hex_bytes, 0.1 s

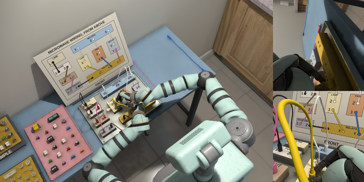R -177 1232 582, -54 77 -34, -55 -2 83, 1, tips 14 29 104, 15 48 106, 6 37 53. L -91 1233 550, -54 78 31, -47 3 -88, 2, tips 13 -28 104, 15 -47 106, 5 -38 52. Base. Camera 1289, -6 88 47, 100 6 0

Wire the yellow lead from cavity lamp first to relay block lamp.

8078057FE800800800FE37FF7B281A7F384C826800800800800800800800800800FFF800800800800800800800800800800800800
